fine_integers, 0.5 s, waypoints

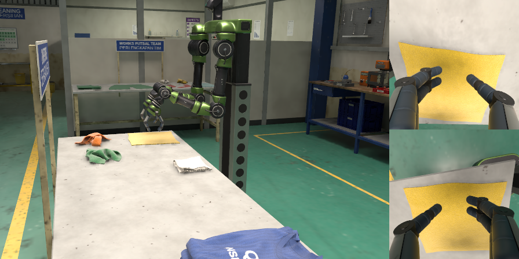R 474 -104 892, 0 0 -100, -100 8 0, 46, tips 0 -32 145, 12 31 146, -12 31 147. L 498 126 892, 0 1 -100, 100 -8 0, 46, tips 0 32 146, 12 -31 147, -12 -31 147. Base. Camera 1016 2356 1441, -32 -92 -23, -94 33 1
47351,-10418,89244,-21335,23012,-44,4584,0,-3205,14542,1152,3096,14642,-1151,3083,14655,49760,12647,89176,-23037,-21293,-52,4584,0,3210,14563,1152,-3069,14655,-1151,-3100,14656,0,0,0

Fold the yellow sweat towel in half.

46944,-10099,81788,-21163,23200,-6,4573,0,-3163,14537,1151,3058,14635,-1152,3045,14648,49180,13138,81705,-23272,-21172,4,4619,0,3216,14558,1151,-3137,14645,-1151,-3110,14649,-7,2,0
